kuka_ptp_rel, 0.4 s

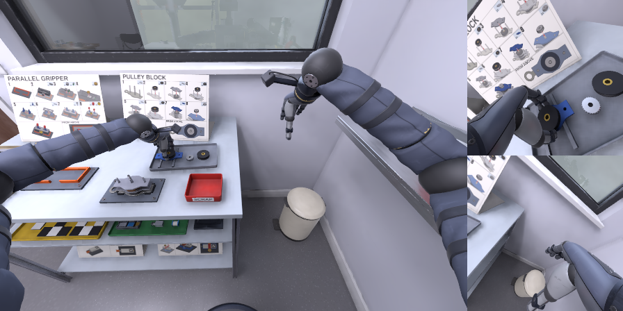R joints 87 28 -63 92 -124 96 -126, 619 -112 203, 0 0 -100, 100 0 0, 96, tips 15 -12 123, 21 106 124, 4 106 125, -13 107 122, -28 104 102. L joints 84 57 -89 91 58 -61 54, 637 340 32, 0 0 -100, -98 -19 0, 48, tips 15 -13 125, 24 -76 126, 6 -76 126, -10 -43 56, -22 -42 51. Torso joints 630. Base. Camera 134 9 489, 74 8 -66, 11 -99 0

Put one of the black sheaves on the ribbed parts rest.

R: PTP_REL {A1 -0.01, A2 0.11, A3 0.05, A4 0.18, A5 0.03, A6 0.04, A7 0.05}
L: PTP_REL {A1 2.20, A2 0.64, A3 1.48, A4 0.98, A5 2.18, A6 -2.75, A7 -2.08}
L: GRIP(56.1)
L: SET_thumb({thumb_x -0.5, thumb_y 13.3, thumb_z 0.7})
L: SET_index({index_x 0.3, index_y -9.0, index_z 0.6})
L: SET_middle({middle_x 0.3, middle_y -9.0, middle_z 0.8})
